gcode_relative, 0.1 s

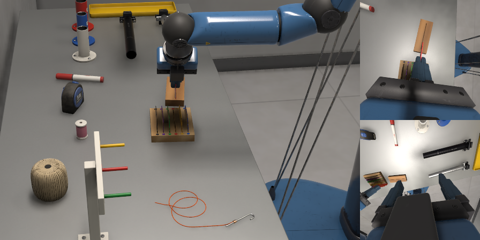R 612 -182 273, 0 0 -100, 0 -100 0, 94. L 513 103 101, -1 -50 -86, -100 2 0, 0. Camera 603 1409 854, -7 -83 -55, -100 6 2

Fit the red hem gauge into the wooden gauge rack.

T2 G91 G1 X1.2 Y17.0 Z-2.8 A0.1 B0.2 C0.7 S0.0
